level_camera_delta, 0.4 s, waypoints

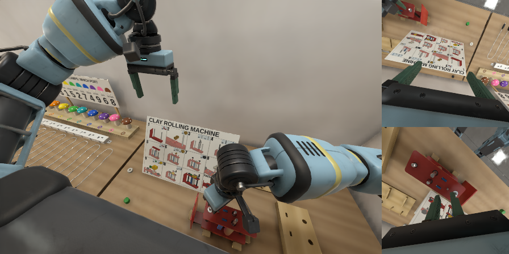R 91 437 143, 0 100 0, -85 0 -53, 24. L -103 182 355, 0 100 0, -95 0 31, 110. Base. Camera 617, 0 65 76, 100 0 0

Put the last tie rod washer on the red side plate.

R601522529501578500500 L501500500500500500500 B500500500
